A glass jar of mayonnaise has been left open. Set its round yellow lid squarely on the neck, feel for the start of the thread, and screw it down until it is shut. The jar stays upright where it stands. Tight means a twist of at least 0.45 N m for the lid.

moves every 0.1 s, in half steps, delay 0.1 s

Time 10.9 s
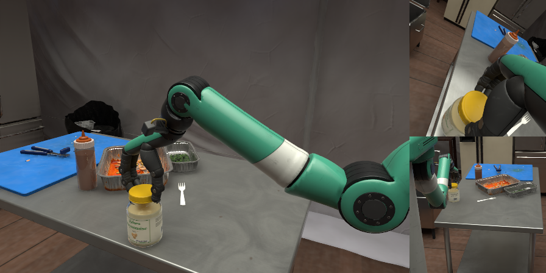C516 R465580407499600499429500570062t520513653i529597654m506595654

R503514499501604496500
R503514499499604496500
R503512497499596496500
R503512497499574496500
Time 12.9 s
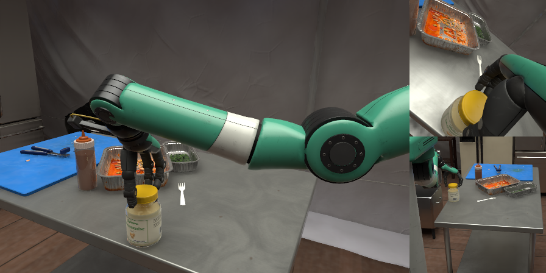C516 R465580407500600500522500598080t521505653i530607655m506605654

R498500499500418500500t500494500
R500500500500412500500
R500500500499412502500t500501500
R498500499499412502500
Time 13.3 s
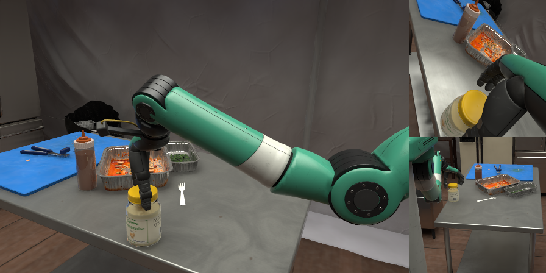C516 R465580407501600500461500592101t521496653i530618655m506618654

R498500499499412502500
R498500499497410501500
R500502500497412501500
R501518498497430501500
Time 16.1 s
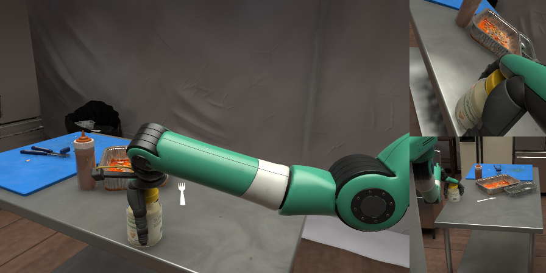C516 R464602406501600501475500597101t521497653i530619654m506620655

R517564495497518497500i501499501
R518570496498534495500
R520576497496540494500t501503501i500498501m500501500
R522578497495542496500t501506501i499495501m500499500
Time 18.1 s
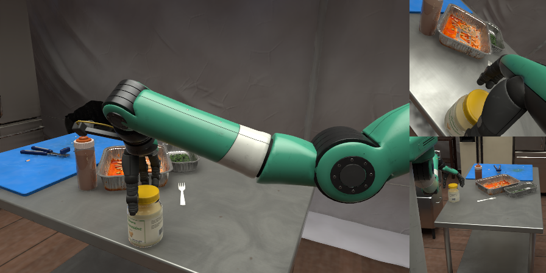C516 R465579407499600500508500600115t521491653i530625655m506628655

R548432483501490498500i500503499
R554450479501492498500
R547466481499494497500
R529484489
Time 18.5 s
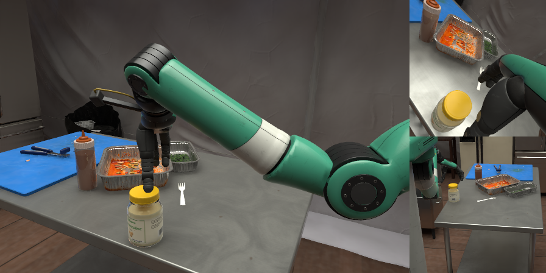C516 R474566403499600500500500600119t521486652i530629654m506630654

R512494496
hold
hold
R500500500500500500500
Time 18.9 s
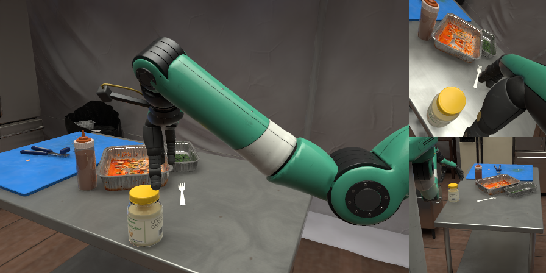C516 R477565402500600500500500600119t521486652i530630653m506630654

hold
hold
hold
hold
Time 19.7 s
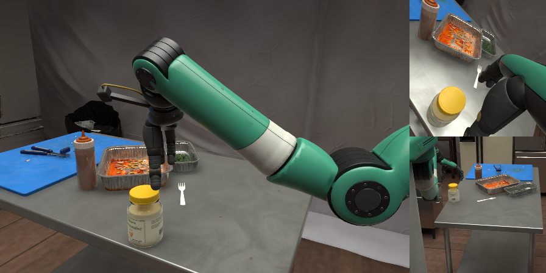C516 R477565402500600500500500600119t521486652i530630653m506630654

hold
hold
hold
hold
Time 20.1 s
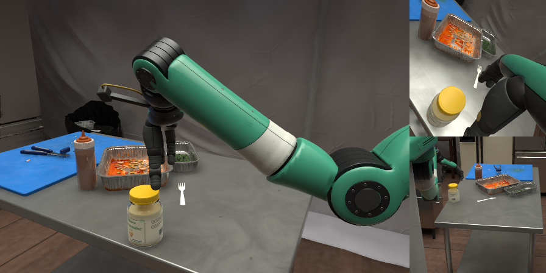C516 R477565402500600500500500600119t521486652i530630653m506630654

done
